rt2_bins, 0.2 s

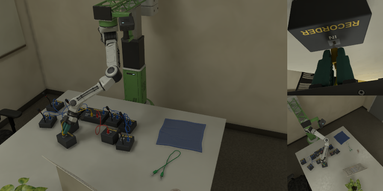R 916 -105 105, 59 -22 -78, 34 94 0, 12. Base. Camera 2133 1022 1314, -79 -33 -51, -37 93 -3

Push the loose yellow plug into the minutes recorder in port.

0 128 128 123 128 128 128 255 128 128 128
